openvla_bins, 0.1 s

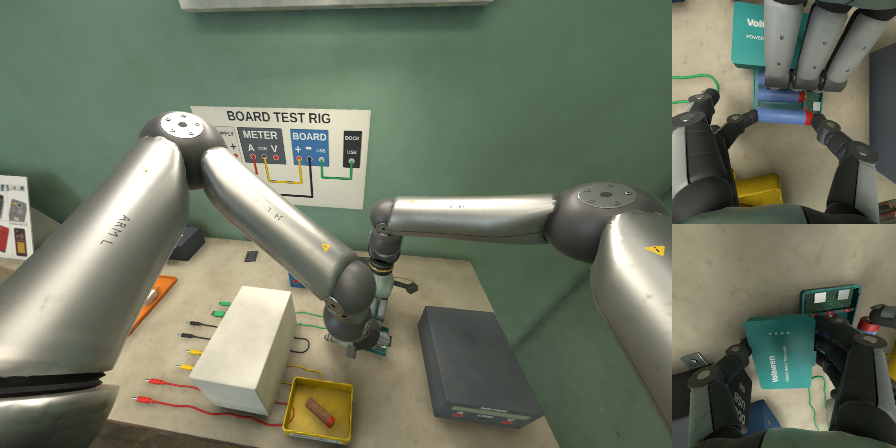R 102 241 626, -6 89 46, -30 42 -86, 64, tips 0 -44 145, 23 38 146, 0 38 146, -23 38 146. L 64 273 544, 20 55 81, 94 11 -31, 59, tips 0 41 145, 23 -78 145, 0 -36 146, -23 -85 143. Base. Camera 595, 0 -81 -59

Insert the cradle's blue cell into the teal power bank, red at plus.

128 128 128 128 128 128 99 128 128 128 128 128 128 128 128 128 128 128 128 128 128 128 128 128 128 90 128 128 128 128 128 128 128 128 128 128 128 128 128 128 128
